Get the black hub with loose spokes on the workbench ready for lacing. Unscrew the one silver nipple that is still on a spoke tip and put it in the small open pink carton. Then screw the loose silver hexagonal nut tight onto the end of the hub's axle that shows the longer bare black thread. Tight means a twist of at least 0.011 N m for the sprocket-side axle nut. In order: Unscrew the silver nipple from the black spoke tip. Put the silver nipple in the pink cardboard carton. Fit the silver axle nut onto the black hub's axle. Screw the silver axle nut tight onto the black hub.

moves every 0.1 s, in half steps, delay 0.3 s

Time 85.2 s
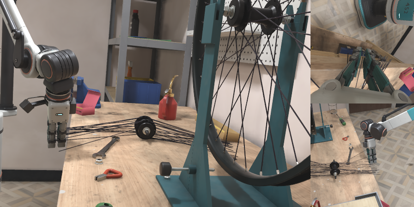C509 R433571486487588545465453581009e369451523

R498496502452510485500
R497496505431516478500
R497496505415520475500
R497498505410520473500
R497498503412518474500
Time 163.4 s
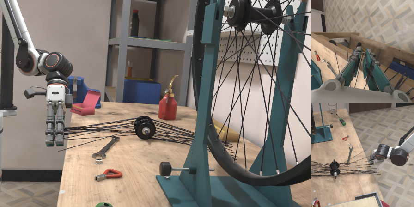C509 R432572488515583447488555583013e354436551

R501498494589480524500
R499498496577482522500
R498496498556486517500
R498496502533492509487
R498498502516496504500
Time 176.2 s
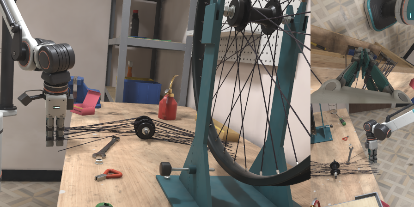C509 R432571487496597524468476592005e361443533

R500496502439512480500
R500496502462508487510
R498496502483504494507
hold
hold
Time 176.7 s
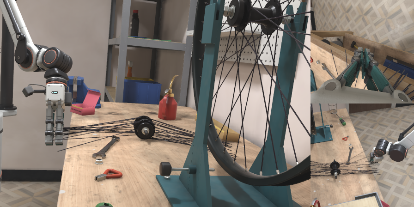C509 R431571487515585449487552584005e353436551

R498500500517496506500
R498500498544490514500
R499498496565486519500
R501496496581482522500
R501496496589480524500
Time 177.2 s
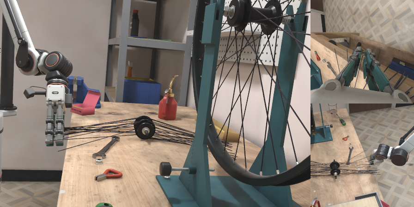C509 R431571488516582444489557581013e354436552

R501496496589480524500
R499496496577482522500
R498498498556486517500
R498498502535492510500
hold
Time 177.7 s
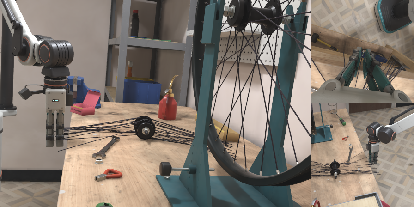C509 R432571487498598520469481593013e360442535

hold
hold
hold
R498498500500500500487
R498498500
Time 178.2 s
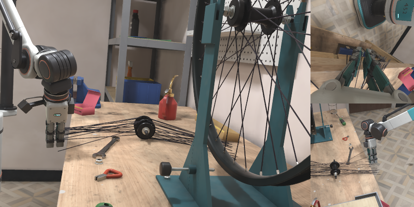C509 R432571487488588546465453581013e368451523

hold
hold
hold
hold
R500498500486502497500
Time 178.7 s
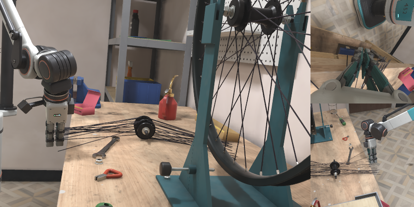C509 R432572486488588546465453581005e368451523

R500498500465508490500
R499496504440514482500
R497496505421518476500
R497498505412518474500
R497498505408520473500
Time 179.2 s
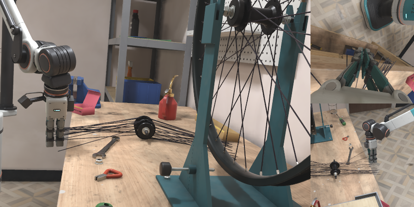C509 R432572486492593536466464587005e365447528

R499498504420518474500
R499498504439512480500
R500498502462506487510
R498496502485502495507
hold
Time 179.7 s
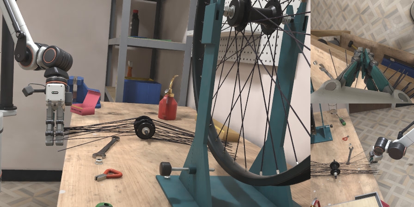C509 R432572487513590459484543589005e352436550

R496498499500500500500
R496500499515498505500
R497500497542492514500
R497498495567486519500
R499496496583482523500
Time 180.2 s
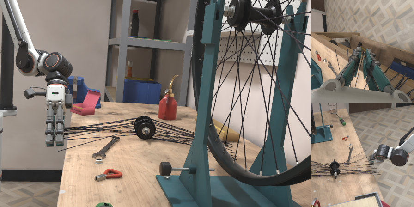C509 R432572487516582445489557581013e355436552

R501496496589480524500
R501496496589480524500
R499498496577482522500
R498498498556486517500
R496498501533492509487
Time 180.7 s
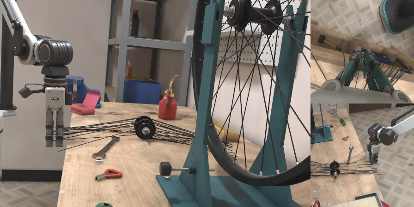C509 R432572487502600504472497596013e357439540

R498496502514496503500
hold
hold
R500500502486504497500
R498498502465508490500
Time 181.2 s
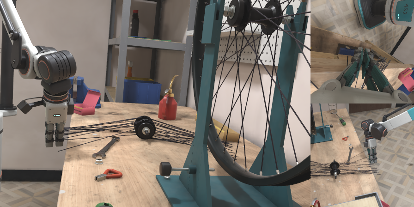C509 R432572486488588546465453581005e368451523

R497496505440514482500
R497496505421518476500
R497496505412520474500
R497498505408520473500
R499496504417516475500
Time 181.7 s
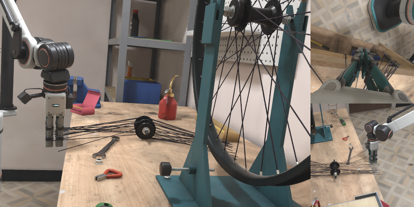C509 R432572486498599516469484594005e362443533

R499496504437512480500
R500498502462508487510
R498496502485504495507
R498496500
hold
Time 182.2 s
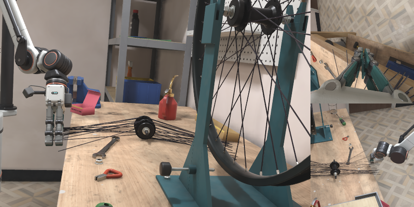C509 R431572487515585449487553584005e354436551

R496498499515496505500
R498498500542490514500
R499498496567486519500
R499498494581482522500
R501496496587480524500
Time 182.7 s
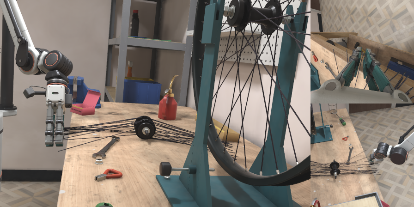C509 R431572487514586451486550585013e354436551

R501496496589480524500
R501498496577482522500
R498498498558486517500
R498496502535492510487
R498496502
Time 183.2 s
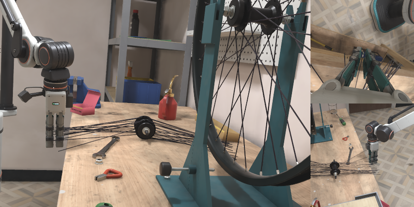C509 R432572487497598520468481593013e361442534

hold
hold
hold
hold
R498498502488504497500
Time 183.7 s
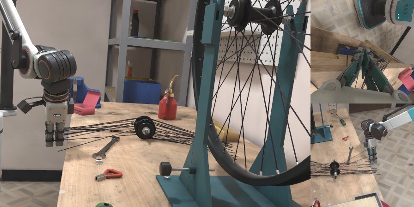C509 R432571486488588546465453581005e368451523

R498498502465508490500
R497498503440512482500
R497496505421518476500
R497498505412520474500
R497498505408520473500
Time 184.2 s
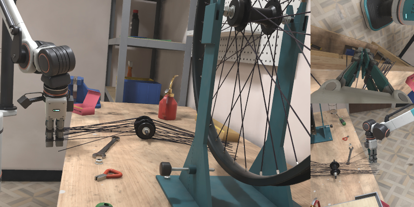C509 R432572486493595530467469589005e365447528

R499498504419516476500
R499498504439512480500
R500496502462508487510
R500496502483502494507
R498498502497500497500
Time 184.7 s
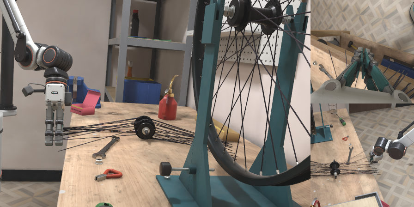C509 R431572487514588454485548586005e352436550

R496498499
R496498499515496505500
R498498498544490514500
R499498496567486519500
R499496496581482522500
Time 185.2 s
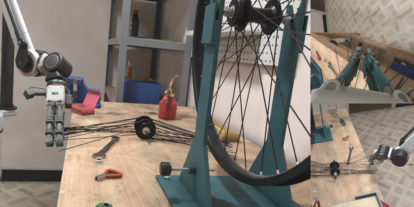C509 R432572487516582444489558581013e355436552

R501496496588480526500
R501498496588480526500
R501498496577484522500
R498496498556488515500
R496496501533492509500
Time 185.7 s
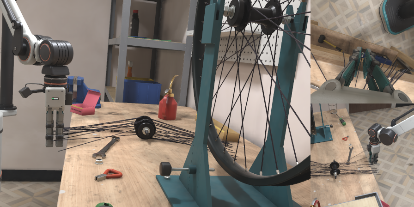C509 R432572487500599512470489595013e357439540

R498498502515496505500
hold
R500498500500500500500
hold
R498498502500500500487
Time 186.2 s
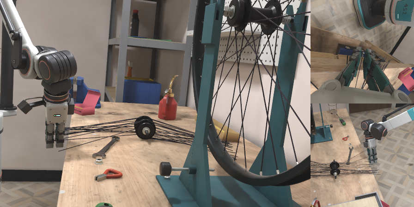C509 R432572486487588546465452581013e369451523

hold
hold
hold
R498498502487504495500
R498496502462508487500
R497496505438514482500
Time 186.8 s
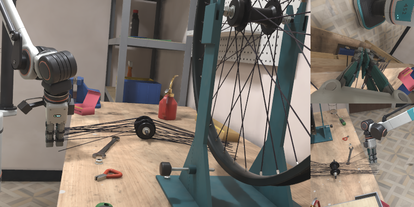C509 R432572486487588547465452581005e369451523

R496496507421518476500
R497496505412520474500
R497498505410520473500
R497496503419516476500
R499496504437512480500
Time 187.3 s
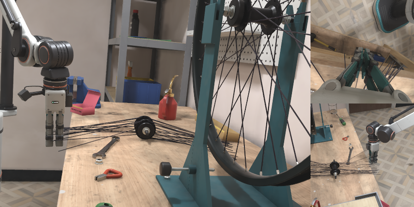C509 R432572487502600507471494596005e357439539

R500498502462508487510
R498498502485504495507
R498496500496500499500
R496496499
R498498500515496505500
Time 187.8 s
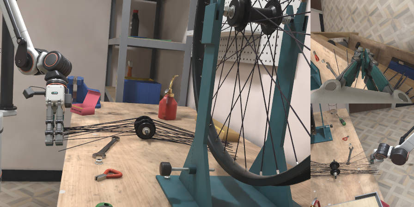C509 R431572487516581444489558581005e355436551

R500498500544492514500
R498498498567486519500
R499498496581482522500
R501496494589480524500
R503496495589480524500
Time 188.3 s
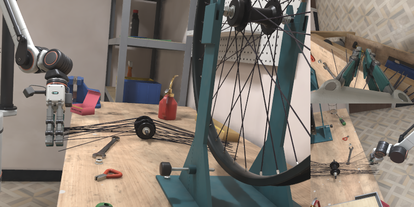C509 R431572488513589456484546588013e352435551

R501496496577482522500
R498498498556486517500
R496498501535492510487
hold
hold
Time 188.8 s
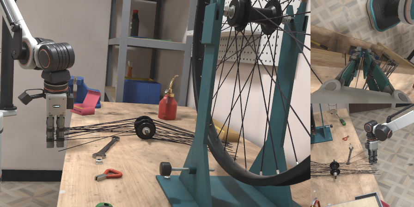C509 R432572486493594532467468589013e364446529

hold
R500498500486502497500
R500496500465508490500
R497496505440514482500
R496496507421518476500
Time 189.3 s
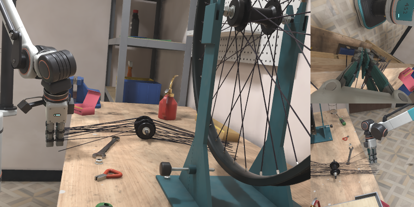C509 R432572487488588546465453581005e368451523

R497496505412520474500
R497498503408520473500
R497498503417516475500
R499496504439512480500
R500496500462508487510
